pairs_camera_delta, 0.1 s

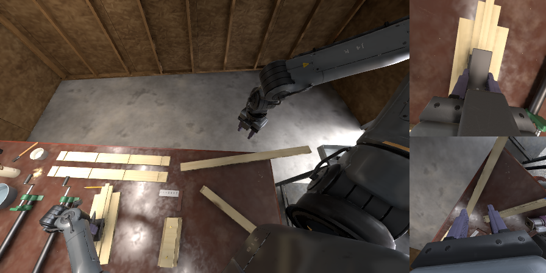R 183 -21 610, 0 47 88, 69 64 -34, 45. L -568 465 672, 4 74 67, -99 10 -4, 40. Base. Camera 901, 0 -47 -88

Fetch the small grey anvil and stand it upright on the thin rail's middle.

R: position x=+0 y=+0 z=+0 rotation rx=+0.0 ry=-0.1 rz=+0.1 | L: position x=+0 y=+0 z=+0 rotation rx=-0.1 ry=+0.0 rz=+0.1 grip=+25 | base forward=+0 left=+0 turn_left=+0.0
